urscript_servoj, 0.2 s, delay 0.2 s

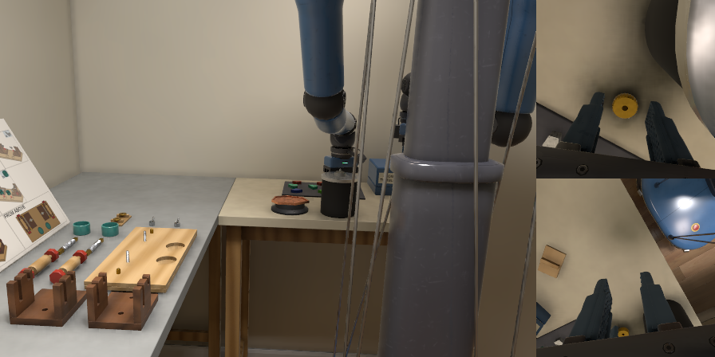R joints -20 -3 112 0 -109 -44, 389 -102 147, 0 0 -100, -90 43 0, 34. L joints -19 19 61 0 -81 37, 516 61 26, 0 0 -100, -31 95 0, 48. Torso joints 823. Base. Camera -934 331 409, 97 -3 -22, -3 -100 3
servoj([-0.3512, -0.0565, 1.9560, 0.0005, -1.8974, -0.7696]) # right
rq_move(163) # right
servoj([-0.3386, 0.3388, 1.0687, 0.0034, -1.4078, 0.6515]) # left
rq_move(126) # left
set_torso([0.823])
set_base([0.000, 0.000, 0.0000])

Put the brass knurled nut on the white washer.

servoj([-0.3507, -0.0562, 1.9558, 0.0007, -1.8973, -0.7706]) # right
servoj([-0.3389, 0.3512, 1.0149, 0.0033, -1.3642, 0.6517]) # left
set_base([0.000, 0.000, 0.0002])
